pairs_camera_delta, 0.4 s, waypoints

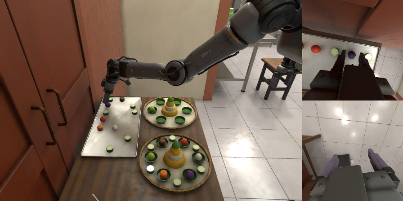R 817 -105 1264, 0 83 55, 97 -13 20, 94. L -246 -9 1095, -34 78 52, 1 -55 84, 42. Base. Camera 1462, 0 -83 -55

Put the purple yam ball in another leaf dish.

R: position x=+0 y=+0 z=+0 | L: position x=+2 y=+22 z=+14 rotation rx=+0.4 ry=+0.1 rz=+0.5 | base forward=+0 left=+0 turn_left=+0.0
